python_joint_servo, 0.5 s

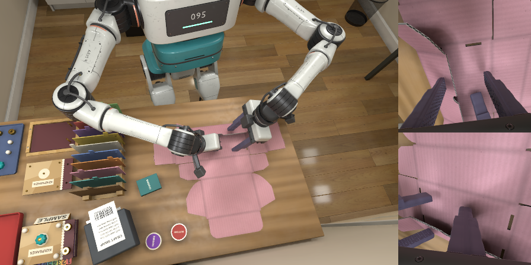R joints 84 35 -90 89 -71 66 -117, 477 -39 17, -9 51 -86, -27 -84 -47, 0. L joints 88 26 -87 87 -78 80 -41, 473 33 42, -9 -30 -95, 98 -19 -3, 69. Torso joints 260. Base. Camera 709 -229 791, -36 19 -91, 34 94 6
right.servo_j([1.467, 0.609, -1.572, 1.555, -1.234, 1.151, -2.048])
right.gripper.move(0.000)
left.servo_j([1.539, 0.462, -1.522, 1.522, -1.367, 1.388, -0.719])
left.gripper.move(0.069)
torso.move(0.260)
base.move(0.000, 0.000, 0.000)

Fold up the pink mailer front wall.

right.servo_j([1.452, 0.596, -1.583, 1.539, -1.238, 1.148, -2.055])
left.servo_j([1.548, 0.486, -1.528, 1.593, -1.407, 1.360, -0.668])
left.gripper.move(0.066)
torso.move(0.258)
